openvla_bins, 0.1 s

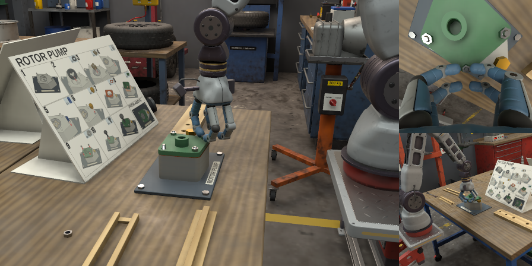R 27 13 926, -2 94 35, -43 -32 84, 15, tips 18 -15 130, 18 16 131, -18 14 130, -18 -14 130. Base. Camera 405, 1 -94 -34

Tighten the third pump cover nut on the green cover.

126 127 130 130 87 113 29 128 128 128 128 128 128 128 128 128 128 128 128 128 128 128
